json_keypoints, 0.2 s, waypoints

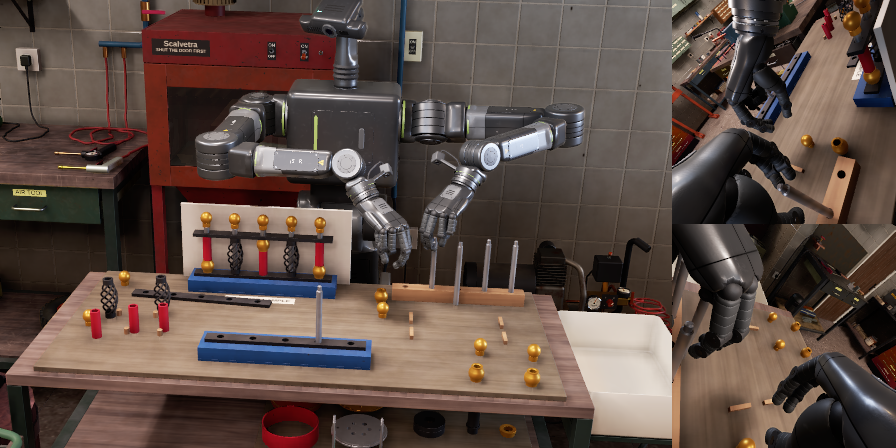R 463 139 1026, 6 7 -100, 64 76 9, 22, tips 15 28 125, 23 65 126, 6 65 125, -10 40 66, -21 39 59. L 372 236 1032, 7 -6 -100, -77 64 -9, 26, tips 15 -24 124, 24 -66 126, 6 -64 126, -10 -40 66, -21 -39 60. Base. Camera 2189 118 1755, -93 -6 -35, -7 100 3
{"right": {"points": [455.9, 130.4, 1145.3, 449.3, 122.6, 1023.9, 476.4, 154.8, 1027.6], "thumb": [14.7, 28.1, 124.5], "index": [23.4, 65.4, 125.6], "middle": [6.4, 65.2, 125.3], "ring": [-9.7, 40.1, 66.0], "little": [-21.1, 38.9, 59.3]}, "left": {"points": [363.8, 242.9, 1151.5, 354.1, 250.4, 1029.9, 389.4, 220.9, 1034.1], "thumb": [15.2, -24.3, 124.2], "index": [23.7, -66.4, 125.6], "middle": [6.0, -64.5, 125.7], "ring": [-9.8, -40.1, 66.1], "little": [-21.4, -39.2, 59.5]}, "base": [0.0, 0.0, 0.000]}

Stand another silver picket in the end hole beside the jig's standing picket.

{"right": {"points": [455.0, 130.1, 1145.0, 448.7, 122.4, 1023.6, 475.7, 154.3, 1027.4], "thumb": [14.6, 28.1, 124.5], "index": [23.3, 65.3, 125.5], "middle": [6.3, 65.5, 125.3], "ring": [-9.9, 40.4, 65.6], "little": [-21.0, 39.5, 58.5]}, "left": {"points": [363.7, 243.5, 1148.6, 357.6, 248.0, 1027.4, 386.1, 224.4, 1030.8], "thumb": [15.2, -27.5, 124.2], "index": [23.7, -60.4, 125.6], "middle": [6.0, -58.5, 125.7], "ring": [-9.9, -40.4, 65.6], "little": [-20.9, -38.9, 58.7]}, "base": [-0.1, -0.2, 0.000]}
